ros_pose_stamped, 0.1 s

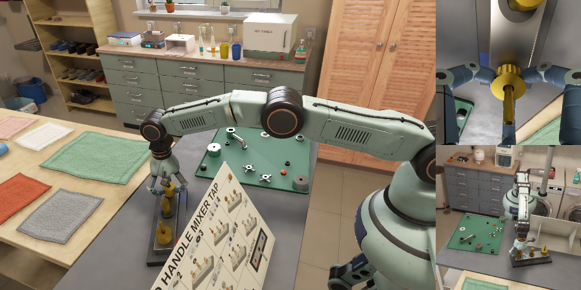R 687 118 68, 0 0 -100, 100 0 0, 37, tips 0 -27 132, 23 13 132, -23 14 132. Base. Camera 263 685 738, 32 -75 -59, -93 -36 -5
pose: {position: {x: 0.6868, y: 0.1176, z: 0.0685}, orientation: {x: -0.706, y: -0.708, z: 0.000, w: 0.002}}
gripper: {position: 0.0373}
thumb: {thumb_x: 0.0000, thumb_y: -0.0266, thumb_z: 0.1321}
index: {index_x: 0.0231, index_y: 0.0131, index_z: 0.1320}
middle: {middle_x: -0.0227, middle_y: 0.0144, middle_z: 0.1318}
base: {forward: 0.0000, left: 0.0000, turn_left: 0.000}

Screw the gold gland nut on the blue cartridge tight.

pose: {position: {x: 0.6868, y: 0.1166, z: 0.0685}, orientation: {x: -0.859, y: -0.513, z: -0.003, w: 0.002}}
gripper: {position: 0.0227}
thumb: {thumb_x: 0.0000, thumb_y: -0.0139, thumb_z: 0.1257}
index: {index_x: 0.0055, index_y: 0.0040, index_z: 0.1215}
middle: {middle_x: -0.0065, middle_y: 0.0032, middle_z: 0.1215}
